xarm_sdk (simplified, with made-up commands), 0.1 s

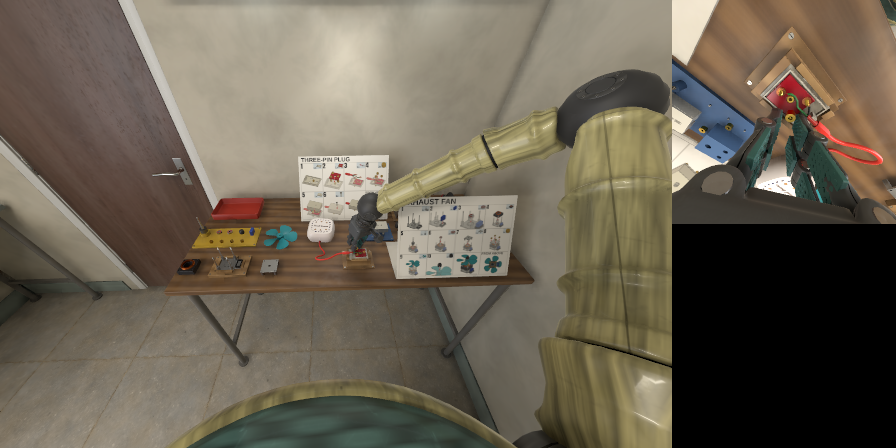R 743 -139 71, 26 13 -96, -46 89 -1, 17. Camera 135 -11 708, 75 -7 -66, -9 -100 0
arm.set_servo_cartesian([742.9, -138.5, 70.7, -179.6, 17.1, -152.7])
arm.set_gripper_position(130)

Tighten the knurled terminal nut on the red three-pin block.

arm.set_servo_cartesian([742.6, -136.8, 70.9, -179.5, 17.0, -152.6])
arm.set_gripper_position(1)
